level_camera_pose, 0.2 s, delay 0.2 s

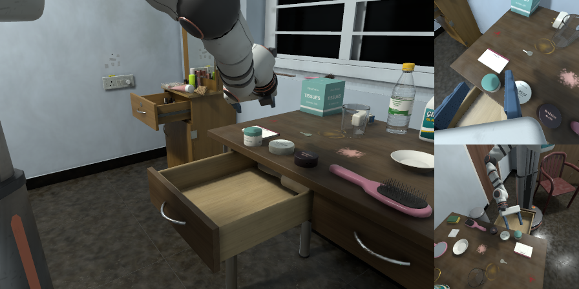R 142 204 848, 29 60 75, 96 -20 -21, 84. Camera 1079, -1 36 93, 100 2 0
R535551462529560575596480479084

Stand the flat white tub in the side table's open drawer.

R544562451541576550580496440084
